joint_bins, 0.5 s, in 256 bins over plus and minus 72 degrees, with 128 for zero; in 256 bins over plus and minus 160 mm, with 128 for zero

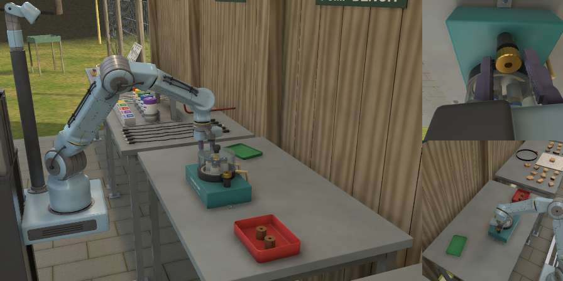R joints 47 34 51 99 -50 73 -110, 544 -102 112, -1 -1 -100, 97 25 -1, 35. Torso joints 395. Base. Camera 102 -1548 671, 30 90 -32, 95 -32 -1

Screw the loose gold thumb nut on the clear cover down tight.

132 133 135 126 120 132 86 73 128 128 128 128
